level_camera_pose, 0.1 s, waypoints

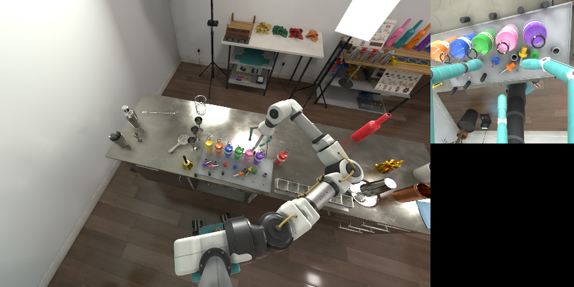R 230 866 485, -19 98 -5, 53 6 -84, 67, tips 0 -40 200, 34 20 200, -34 20 200. Base. Camera 1143, 0 87 50, 100 1 0
R557717371481598495553506416067t500500500i500500500m500500500 B500500500

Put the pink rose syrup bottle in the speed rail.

R557717374488599497561505421066 B500501500
